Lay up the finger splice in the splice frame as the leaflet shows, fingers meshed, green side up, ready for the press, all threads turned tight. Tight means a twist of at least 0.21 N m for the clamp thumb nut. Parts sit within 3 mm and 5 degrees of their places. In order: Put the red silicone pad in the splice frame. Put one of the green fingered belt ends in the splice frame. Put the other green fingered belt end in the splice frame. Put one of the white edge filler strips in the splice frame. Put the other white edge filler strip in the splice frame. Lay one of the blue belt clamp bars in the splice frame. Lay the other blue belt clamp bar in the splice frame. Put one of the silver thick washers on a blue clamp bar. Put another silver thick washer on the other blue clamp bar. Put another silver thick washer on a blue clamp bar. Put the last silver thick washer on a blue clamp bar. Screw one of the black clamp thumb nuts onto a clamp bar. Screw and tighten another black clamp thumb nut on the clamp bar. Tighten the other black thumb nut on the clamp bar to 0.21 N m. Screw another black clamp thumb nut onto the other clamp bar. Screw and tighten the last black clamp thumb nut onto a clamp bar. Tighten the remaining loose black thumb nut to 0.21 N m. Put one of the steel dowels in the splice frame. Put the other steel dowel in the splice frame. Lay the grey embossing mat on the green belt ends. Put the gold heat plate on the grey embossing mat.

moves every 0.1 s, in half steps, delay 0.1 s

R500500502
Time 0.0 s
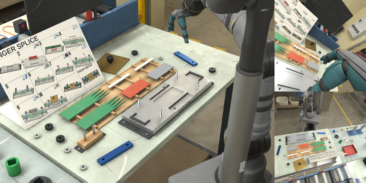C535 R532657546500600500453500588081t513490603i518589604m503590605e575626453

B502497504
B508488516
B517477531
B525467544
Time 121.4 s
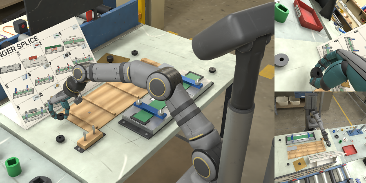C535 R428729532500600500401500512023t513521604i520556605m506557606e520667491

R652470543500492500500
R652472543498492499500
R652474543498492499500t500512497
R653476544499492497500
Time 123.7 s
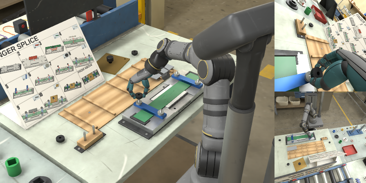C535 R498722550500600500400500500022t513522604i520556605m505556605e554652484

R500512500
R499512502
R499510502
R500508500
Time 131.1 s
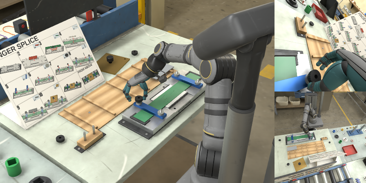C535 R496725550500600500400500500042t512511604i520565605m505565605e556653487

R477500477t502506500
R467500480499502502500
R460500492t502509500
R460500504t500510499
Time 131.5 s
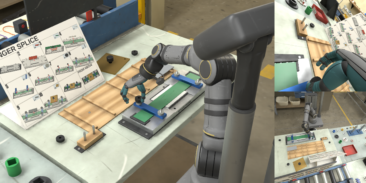C535 R492725546500600500400500501044t515509605i520565605m505565605e555653485

R465500519t498511499
R477500530t495509499
R493502535t494505499
R507502535t494501500
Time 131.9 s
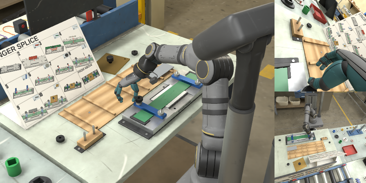C535 R487724549500600500400500501033t515520604i520565605m505565605e553654488

R518502528t496498500
R530502520t496494501
R534500509t498493501
R537500497t500490501
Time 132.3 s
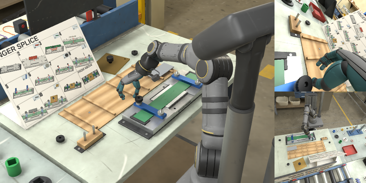C535 R490725553500600500400500501029t510523603i520565605m505565605e554656491

R532500482t502488501
R522500471t504488501
R509500466t507491501
R495500466t508495501
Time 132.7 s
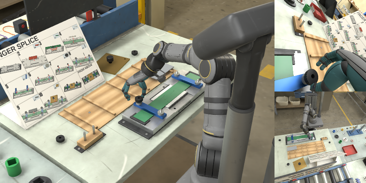C535 R495725550500600500400500501043t508509604i520565605m505565605e555654487

R480500471t508499500
R470500480t505502500
R465500493t503505500
R465500504t500506500
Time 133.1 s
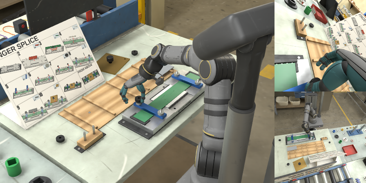C535 R492725546500600500400500501046t516507604i520565605m505565605e555653485

R470500519t498507500
R478500529t496509500
R493500535t494509500
R508502537
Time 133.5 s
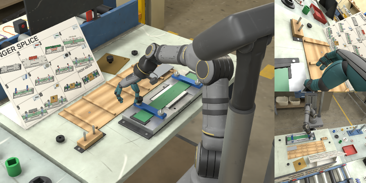C535 R487725549500600500400500501037t521516604i520565605m505565605e553655489

R521502531t491501500
R528502527t490497500
R524502526t491493500
R518504525t494489500
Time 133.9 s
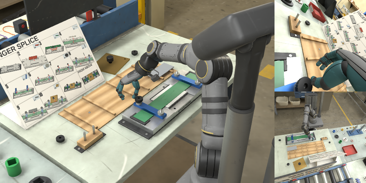C535 R489725553500600500400500501029t512524603i520565605m505565605e553656490

R509502517t497488501
Rt502495501
Rt504499501
hold
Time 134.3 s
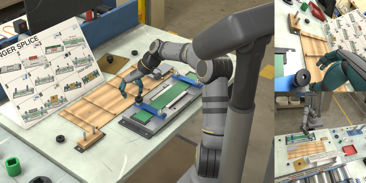C535 R491725555500600500400500501040t509512604i520565605m505565605e554657492

hold
hold
Rt501500500
hold
R497500501
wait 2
R500500500
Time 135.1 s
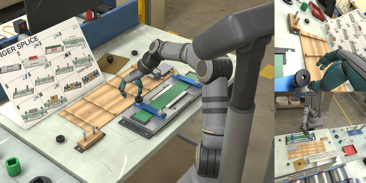C535 R491725555500600500400500501039t513513605i520565605m505565605e554657492

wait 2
R500486500i500501500m500501500
R497474498
R485470493500502500500
R468474488500504500500
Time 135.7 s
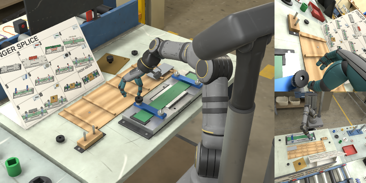C535 R491723555500600500400500501040t513513605i520566605m505566605e554657492

R435484472500510500500
R407494457500516500500
R381504442500522500500
R369510430500524500500
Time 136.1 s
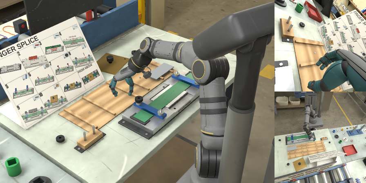C535 R480720551500600500400500507040t513513605i520566605m505566605e551655490

R366514421500524500500
R367518415502526501500
R369520407502526501500
R375522401502526501500
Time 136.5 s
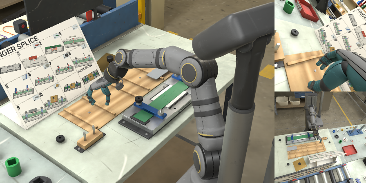C535 R457723537501600500403501522040t513513605i520566605m505566605e539654485

R381524395501524503500
R388526392501524503500
R401528398499522502500
R416530411499520502500
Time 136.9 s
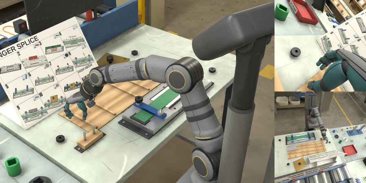C535 R440727523501600500406501534040t513513605i520566605m505566605e531655481

R442528437
R466526463502508501500
R486518485
R494510494
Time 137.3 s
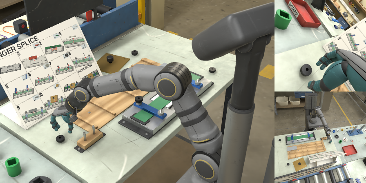C535 R431732514500600500409500540040t513513605i520566605m505566605e523657476

R498504499
hold
hold
hold
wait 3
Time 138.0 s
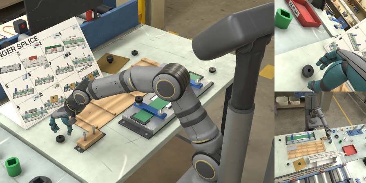C535 R430733513500600500409500541040t513513605i520566605m505566605e522657476

R503500502
hold
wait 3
R495502497
R490504494
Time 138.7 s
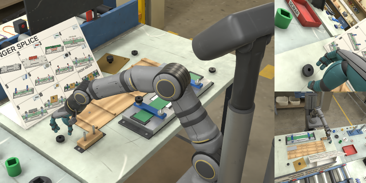C535 R430733513500600500409500541040t513513605i520566605m505566605e522657476

R486510489
R484516488
R487524490
R491526492t500503500i500497500m500497500
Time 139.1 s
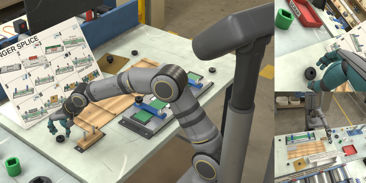C535 R428735511500600500409500541040t513513605i520566605m505566605e520658476

R497526498t500506500i500495500m500495500
R498522499m500495500
R500514500t500505500i500495500m500495500
Rt500505500i500496500m500495500
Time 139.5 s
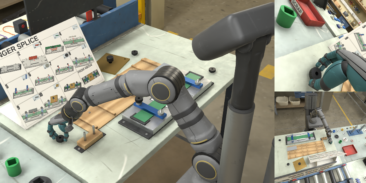C535 R427739511500600500409500541031t513518605i520561605m505561605e519659476

Rt500505500i500496500m500495500
Rt500505500i500496501m500495500
Rt500502499i499500500m500499499
Rt500506498i499498499m500497498
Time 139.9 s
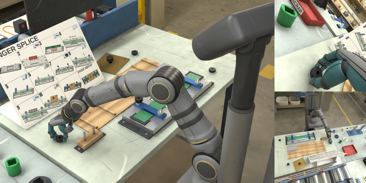C535 R427739511500600500409500541024t513521605i520558606m505557606e518659476

R502498501t501510497i499497498m500496498
R502486501t501512497i499495499m500495498
R503468502
R511450505500498500500m500495498
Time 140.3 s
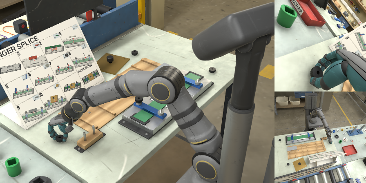C535 R427737511500600500409500541023t513523604i520558605m505557605e519659476

R527438509500494500500t500510498
R556432515498488499500
R586434524498480499500
R612442531498474499500
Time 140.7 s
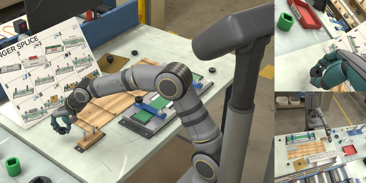C535 R432729512500600500407500537022t513523604i520558605m505557605e524656475

R628452536500466500500
R637464536500462500500
R640472538500456500500
R639480537498452499500
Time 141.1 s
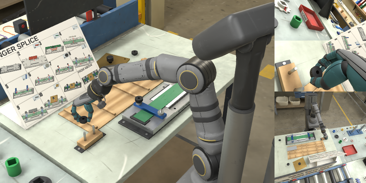C535 R452721517500600500402500521022t512523604i520558605m505557605e538650474

R637484536497446501500
R634488537497440501500
R633490536497436501500
R630492537498432499500
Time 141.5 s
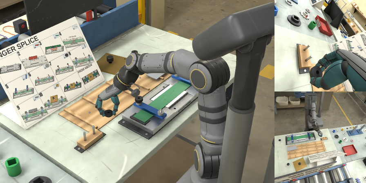C535 R474719522500600500400500492022t512523604i520558605m505557605e546647470

R626494534498430499500
R626496534498426499500
R625498533498424499500e526518553
R622500534498422499500
